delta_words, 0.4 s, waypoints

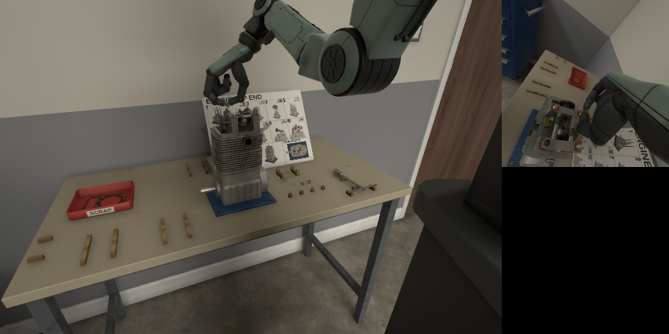R -71 167 725, 0 100 0, -100 0 -6, 1, tips 23 41 129, 25 68 131, 8 54 75, -13 52 68. Base. Camera 1218, -1 45 90, 100 1 0

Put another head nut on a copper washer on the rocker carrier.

R left 1 down 8 away 1 close 1t500504498i501496498m500500500r500500500 B500500500
